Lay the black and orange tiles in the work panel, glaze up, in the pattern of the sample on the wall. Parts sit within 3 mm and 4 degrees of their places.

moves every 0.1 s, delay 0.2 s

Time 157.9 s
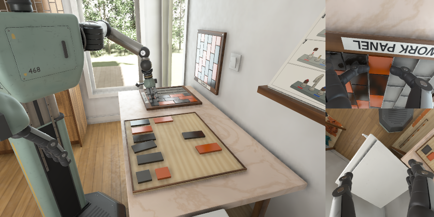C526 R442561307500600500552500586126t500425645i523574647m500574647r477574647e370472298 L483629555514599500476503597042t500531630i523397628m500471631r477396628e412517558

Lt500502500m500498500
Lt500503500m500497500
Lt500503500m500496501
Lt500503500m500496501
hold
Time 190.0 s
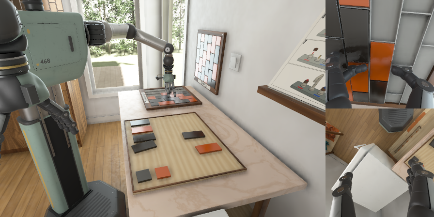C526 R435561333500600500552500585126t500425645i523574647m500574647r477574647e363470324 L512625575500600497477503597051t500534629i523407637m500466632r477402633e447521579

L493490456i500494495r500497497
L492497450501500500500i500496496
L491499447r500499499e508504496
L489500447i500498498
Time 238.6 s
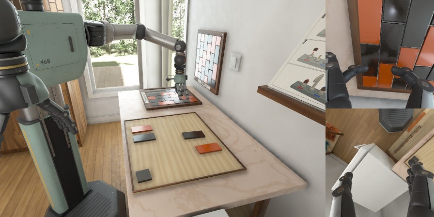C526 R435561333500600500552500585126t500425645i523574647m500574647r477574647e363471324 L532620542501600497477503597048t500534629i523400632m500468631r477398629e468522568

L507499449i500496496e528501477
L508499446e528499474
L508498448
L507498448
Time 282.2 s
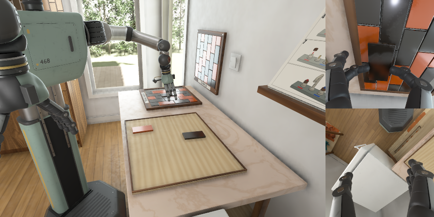C526 R435561333500600500552500585126t500425645i523574647m500574647r477574647e363471324 L515619549514599501477502597042t500531630i523422645m500471631r477422645e444525580

L513498549
L513498550e503501499
L514499550
L514499549500500500500
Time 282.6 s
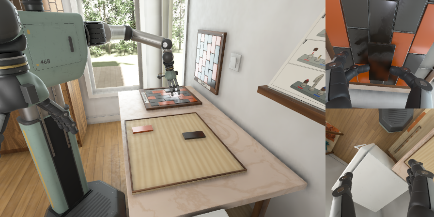C526 R435561333500600500552500585126t500425645i523574647m500574647r477574647e363471324 L521618571514599501477502597042t500531630i523422645m500471631r477422645e443524580

L514499550
L513499548500499499500
L511501543
L510503538
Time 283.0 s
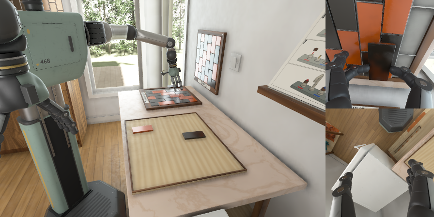C526 R435561333500600500552500585126t500425645i523574647m500574647r477574647e363471324 L528619592514599500477503597042t500531630i523422645m500471631r477422645e449523578

L508504530500500500500
L504502516
L501499506
hold
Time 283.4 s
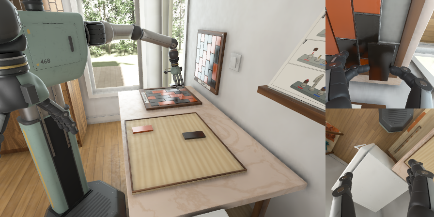C526 R435561333500600500552500585126t500425645i523574647m500574647r477574647e363471324 L531620605514599500476504597042t500531630i523422645m500471631r477422645e459522573

hold
hold
hold
L499499498
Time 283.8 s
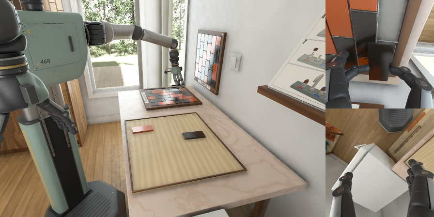C526 R434561333500600500552500585126t500425645i523574647m500574647r477574647e363471324 L531620605515599500476503597042t500531630i523422645m500471631r477422645e459522573

hold
L498498499
hold
L498498499
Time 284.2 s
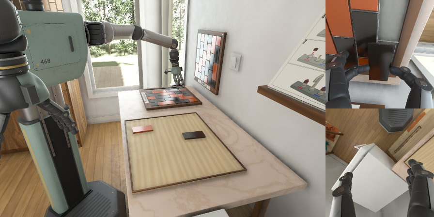C526 R435561333500600500552500585126t500425645i523574647m500574647r477574647e363471324 L531620605514599500476503597042t500531630i523422645m500471631r477422645e459522574

hold
L499499502
L501501507
L501502508
L500502505
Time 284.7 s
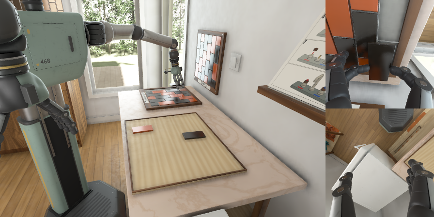C526 R435561333500600500552500585126t500425645i523574647m500574647r477574647e363471324 L531621606515599500476503597042t500531630i523422645m500471631r477422645e460523573

L500501502
hold
hold
hold
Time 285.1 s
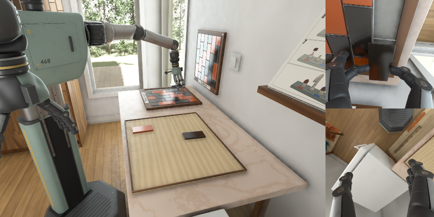C526 R435561333500600500552500585126t500425645i523574647m500574647r477574647e363471324 L532622608514599500476503597042t500531630i523422645m500471631r477422645e462523572

hold
Li500494497r500493496
Li500490495r500490495
hold
Li500491495r500491494
Li500491494r500491494
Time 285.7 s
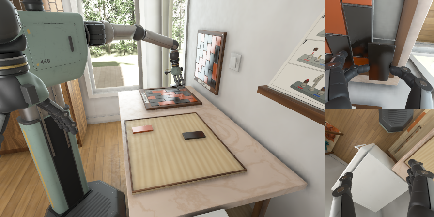C526 R435561333500600500552500585126t500425645i523574647m500574647r477574647e363471324 L532622608515599500476503597042t500531630i523416642m500471631r477415642e462523572

Li500491494r500491494
Li500491494r500491494
Li500491493r500492493
hold
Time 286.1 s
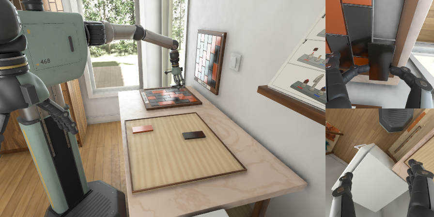C526 R435561333500600500552500585126t500425645i523574647m500574647r477574647e363471324 L532622608515599500476503597042t500531630i523405635m500471631r477404635e462523572

hold
L498505501
L499511502500501500500
L499512502
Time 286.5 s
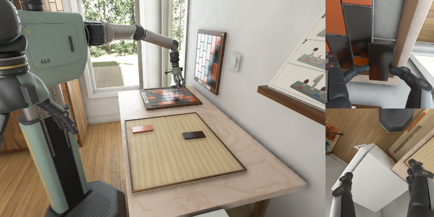C526 R435561333500600500552500585126t500425645i523574647m500574647r477574647e363471324 L532622608515599500476503597042t500531630i523401632m500471631r477399630e462523572

L499511501
L498509501
L499505500
L498503499
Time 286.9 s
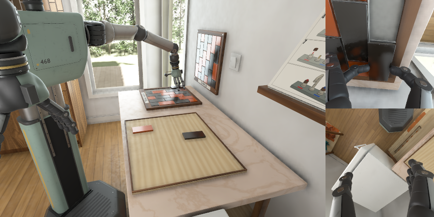C526 R435561333500600500552500585126t500425645i523574647m500574647r477574647e363471324 L532628609514599500477503597042t500531630i523401633m500471631r477398629e465524570

L498502499i500497497
hold
hold
Lt500493497i500498499m500512496
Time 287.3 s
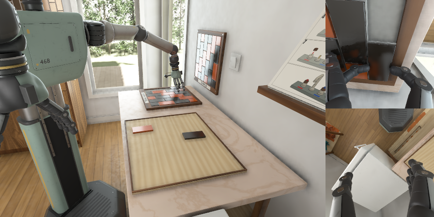C526 R434561333500600500552500585126t500425645i523574647m500574647r477574647e363471324 L532629609515599500477504597042t500531629i523400632m500471631r477398629e465524569

Lt500498499i500499499m500504499
Lt500501500i500500499m500500501
Li500501501m500499500
Lt500501500m500498500
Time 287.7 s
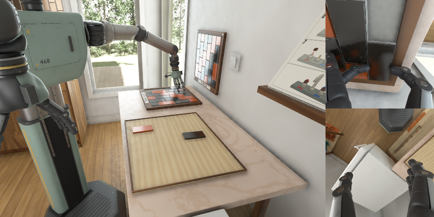C526 R435561333500600500552500585126t500425645i523574647m500574647r477574647e363471324 L532629609515599500477504597042t500531629i523400631m500471631r477398629e465524569

Lt500502500
Lt500503501m500496501
hold
L499499500t500504501m500496501
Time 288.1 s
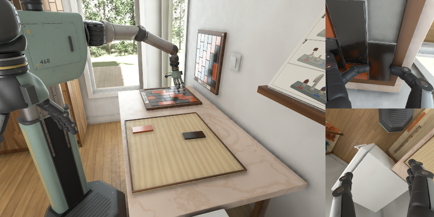C526 R435561333500600500552500585126t500425645i523574647m500574647r477574647e363470324 L532629609515599500477504597044t500532629i523400631m500470630r477398629e465524569

L499494500i500502502m500496501
L499487499t500503501m500496501
L499480495t500501500i500501500m500500501
L499478489t500499500i500498498m500502500
L499483477500501501500i500496497
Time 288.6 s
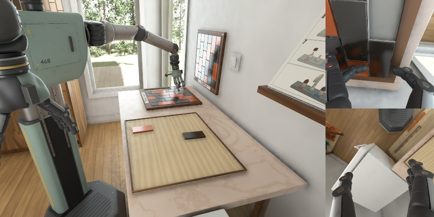C526 R435561333500600500552500585126t500425645i523574647m500574647r477574647e363471324 L533625608514599500477503597051t500535630i523402633m500466632r477398629e463523571

L500490466m500502499
L501495456501501501500t500499499
L501498450r500500501
L501499446500500501500t500499500i500498498
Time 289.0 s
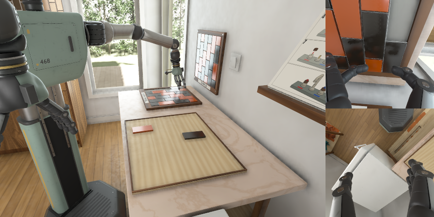C526 R435561333500600500552500585126t500425645i523574647m500574647r477574647e363471324 L533620595513599501478502598048t500534629i523399631m500468631r477398629e458522574

L501499446499501502500t500499500r500500501
L501499447499501502500
L501499445
L501499447500500501500r500499499
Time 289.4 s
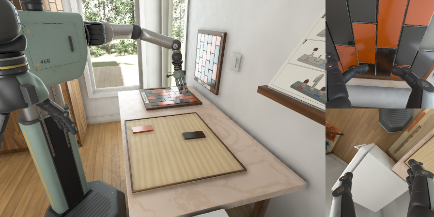C526 R435561333500600500552500585126t500425645i523574647m500574647r477574647e363471324 L534621571511599500479502598047t500533629i523399631m500469631r477398630e458522574

L501499446500501502500
L501499446
L502499446500501501500
L501499446499501501500
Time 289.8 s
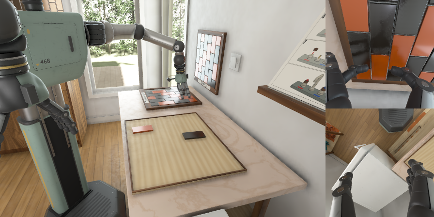C526 R435561333500600500552500585126t500425645i523574647m500574647r477574647e363470324 L535621548509600501480501598047t500533629i523399631m500469631r477399630e465522570

L501499447499501502500
L501499447e528499478
L501499445500500501500e530498474
L501499446500500501500e530497472
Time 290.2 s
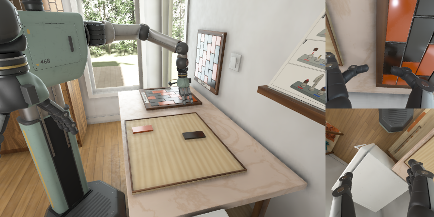C526 R435561333500600500552500585126t500425645i523574647m500574647r477574647e363470324 L536621525507600500481501598047t500533629i523399631m500469631r477399630e475522562

L501499446500501501500
L502498447500501501500
L501499446500501502500
L501499447
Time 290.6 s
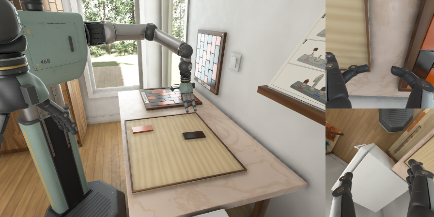C526 R435561333500600500552500585126t500425645i523574647m500574647r477574647e363470324 L538621502505600501481500598047t500533629i523399631m500469631r477399630e487521549

L501500446500500501500
L501501446500501501500
L501503447499501501500e520500455
L501507446499501502500e517502451
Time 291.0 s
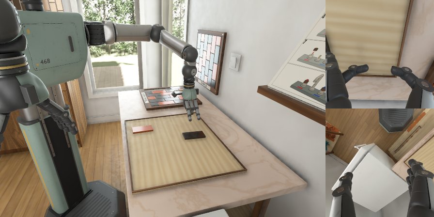C526 R435561333500600500552500585126t500425645i523574647m500574647r477574647e362470324 L539621479503600501482500598047t500533629i523399631m500469631r477399630e497522532

L501509446
L500510449500500501500
L501509453500500501500
L501508461
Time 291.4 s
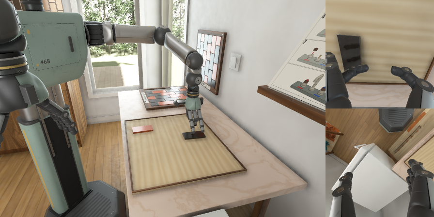C526 R435561333500600500552500585126t500425645i523574647m500574647r477574647e362471324 L540625456501600501483499599047t500533629i523399631m500469631r477399630e503524511

L500505471
L499502484
L499500493500501500500
hold
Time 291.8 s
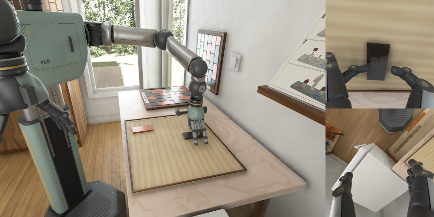C526 R435561333500600500552500585126t500425645i523574647m500574647r477574647e362471324 L540628442500600501483499599047t500533629i523399631m500469631r477399630e504527498

hold
hold
hold
hold
hold
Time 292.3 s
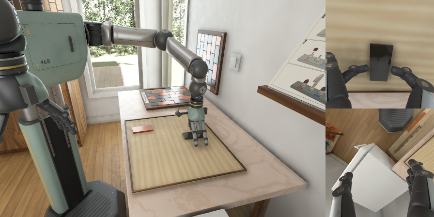C526 R434561333500600500552500585126t500425645i523574647m500574647r477574647e362471324 L540628442500600501484499599047t500533629i523399631m500469631r477399630e504527497

L499498502
hold
hold
hold
L500503501t500503502m500497503
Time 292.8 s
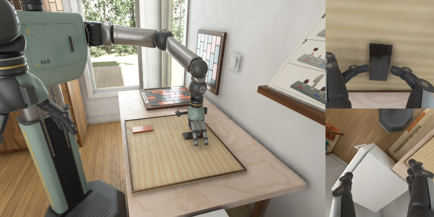C526 R434561333500600500552500585126t500425645i523574647m500574647r477574647e362471324 L540628442500600501484499599047t500533629i523399631m500469631r477399630e504527498

L501506501499500499500
L501507502t500502502
L500505502
L499503501
L499502501t500500501
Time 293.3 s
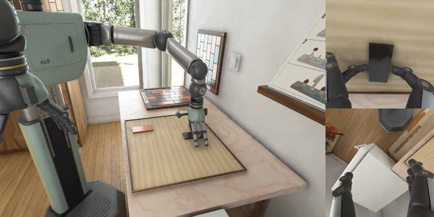C526 R435561333500600500552500585126t500425645i523574647m500574647r477574647e362471324 L541630442501600500484500599052t500535631i523399631m500466634r477399630e504528498

hold
Lt500501501
hold
hold
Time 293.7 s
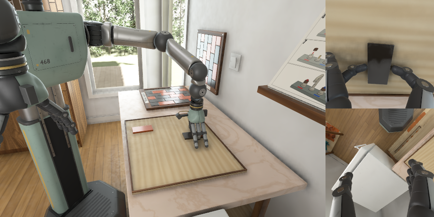C526 R434561333500600500552500585126t500425645i523574647m500574647r477574647e362471324 L541631442501600500484500599053t500536632i523399631m500465634r477399630e504529498

Lt500496497i500498498m500504497
L499499500t500493497m500507497
Lt500490497m500510497
Lt500500501i500498498m500502500r500499499
Lt500499500i500500499m500504499r500501500
Li500501501r500502501
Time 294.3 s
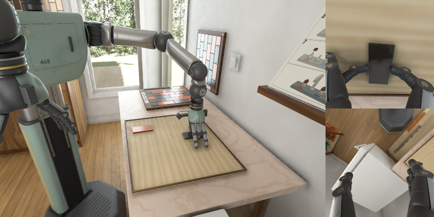C526 R434561333500600500552500585126t500425645i523574647m500574647r477574647e362471324 L541631442501600500484500599044t500531630i523400631m500469632r477399631e504529498

Li500501501r500502501
Lt500496497m500505497
Lr500498498
Li500501500r500497498
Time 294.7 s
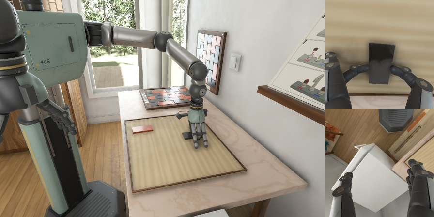C526 R434561333500600500552500585126t500425645i523574647m500574647r477574647e362471324 L541631442501600500484500599044t500532630i523402633m500471631r477405636e504529498

L499496501t500495499m500506499
L499489501
L499481502t500495499i500505503m500508499r500498499
L498473505t500494498m500509497e501484506
L497472514m500510496r500501501e500477513
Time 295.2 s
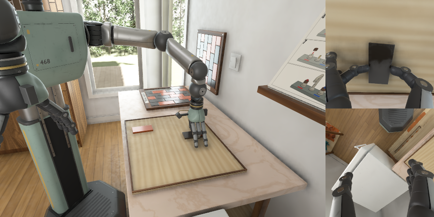C526 R435561333500600500552500585126t500425645i523574647m500574647r477574647e362471324 L541629442501600500484500599042t500531629i523403634m500471631r477404635e504527499

Re503499500 L494477526t500493498i500503502m500511496r500502502e499479525
L491485539500499500500i500503502m500512495r500504503e497487537
L489494548t500492497i500503503m500513495r500503502
L489499551499499500500t500491497i500504503m500514495
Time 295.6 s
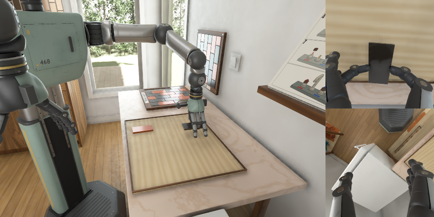C526 R434561333500600500552500585126t500425645i523574647m500574647r477574647e362470324 L539619450501600500484500599042t500531629i523408637m500471631r477405635e503519511

L489500552i500505503m500515494r500503502
L488499551t500490496i500505503r500505503
L488499552i500506503m500516493r500506504
L487499553500499500500t500489496i500506503m500517493r500505503
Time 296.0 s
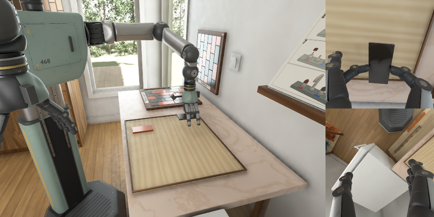C526 R435561333500600500552500585126t500425645i523574647m500574647r477574647e362470324 L535618472501600499482501598042t500531630i523413640m500471631r477408638e497519532

L488499551i500506503m500518492r500505503
L488499551
L488499551500499500500t500488495i500503502r500504502
L488499553
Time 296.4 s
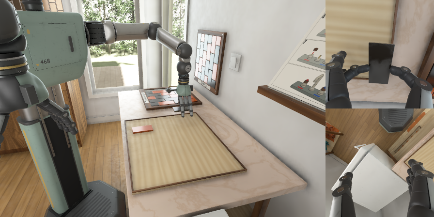C526 R435561333500600500552500585126t500425645i523574647m500574647r477574647e362470324 L530618494501600498482502598042t500531630i523419644m500471631r477414642e486520551

L488499552i500502501r500503501
L488499551500499501500r500503501
L488499550r500503501
L487499552500499500500r500504502
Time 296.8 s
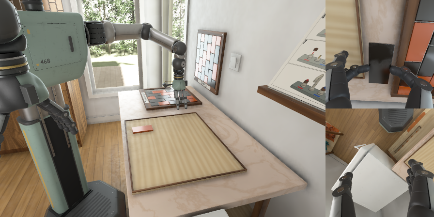C526 R435561333500600500552500585126t500425645i523574647m500574647r477574647e362470324 L525618517501600498481502598042t500531630i523422645m500471631r477418643e472521565

L487499551
L488499551
L488499551500499500500e472504514
L488499551
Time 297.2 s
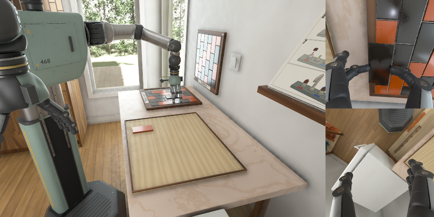C526 R435561333500600500552500585126t500425645i523574647m500574647r477574647e363470324 L520618539501600497479503598042t500531630i523423645m500471631r477422645e458522574

L487499550
L487499549500499500500e482489508
L487500551e485486506
L488500552
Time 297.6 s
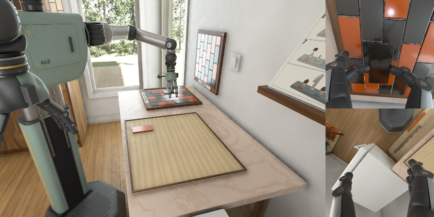C526 R435561333500600500552500585126t500425645i523574647m500574647r477574647e363471324 L515619561501600497479503598042t500531630i523423645m500471631r477423646e447521579

L488501551500499499500
L488502550
L488504547500499500500
L489505541
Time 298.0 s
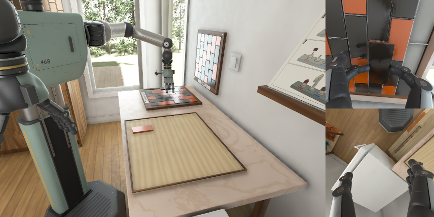C526 R435561333500600500552500585126t500425645i523574647m500574647r477574647e363471324 L510619584501600496477504597042t500531630i523423645m500471631r477423646e442518581

L492506532
L494505521
L496503511
L498501505
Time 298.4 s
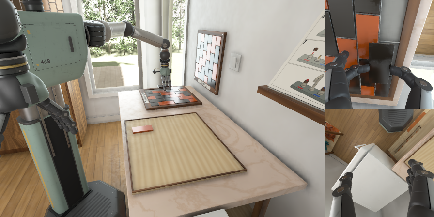C526 R435561333500600500552500585126t500425645i523574647m500574647r477574647e363471324 L506622600501600496477504597042t500531630i523423645m500471631r477423646e443518580

hold
hold
hold
hold
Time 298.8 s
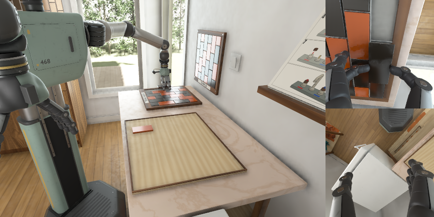C526 R435561333500600500552500585126t500425645i523574647m500574647r477574647e363471324 L506623603501600497477503597042t500531630i523423645m500471631r477423646e444518580

hold
L498498498
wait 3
Li500490495r500490495
hold
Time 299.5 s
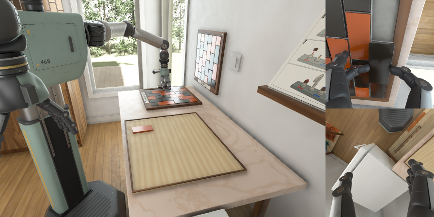C526 R435561333500600500552500585126t500425645i523574647m500574647r477574647e363471324 L506623602501600497477503597042t500531630i523423645m500471631r477423646e443518580

Li500491495r500490495
Li500491494r500491494
Li500491494r500491494
Li500491494r500491494
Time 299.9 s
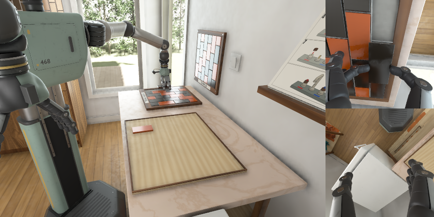C526 R435561333500600500552500585126t500425645i523574647m500574647r477574647e363471324 L506623602501600497477503597042t500531630i523412640m500471631r477412640e443518580

Li500491494r500491494
Li500492493r500493494
hold
hold
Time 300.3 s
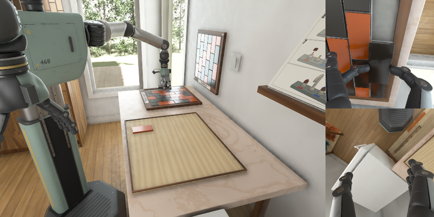C526 R435561333500600500552500585126t500425645i523574647m500574647r477574647e363471324 L506623602501600497477503597042t500531630i523401632m500471631r477401633e443518580

L500504499
L500510500
L501511500
L500509501500500500500
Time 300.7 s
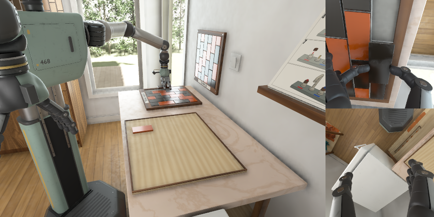C526 R435561333500600500552500585126t500425645i523574647m500574647r477574647e363471324 L506625602501600497477503597042t500531630i523398629m500471631r477403634e445519580

L500507500
L499505499
L498502499500500500500
L498501500
